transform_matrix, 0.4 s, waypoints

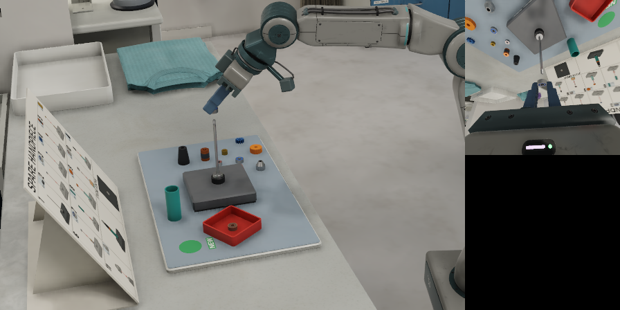R 635 -67 216, 62 -15 -77, 24 97 1, 17. Base. Camera 530 1363 852, 4 -88 -47, -100 -2 -5
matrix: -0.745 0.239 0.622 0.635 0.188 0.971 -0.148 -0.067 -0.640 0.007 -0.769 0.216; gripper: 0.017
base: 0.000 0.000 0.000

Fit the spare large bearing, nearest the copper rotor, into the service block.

matrix: -0.748 0.237 0.620 0.635 0.188 0.971 -0.146 -0.065 -0.636 0.007 -0.771 0.203; gripper: 0.009
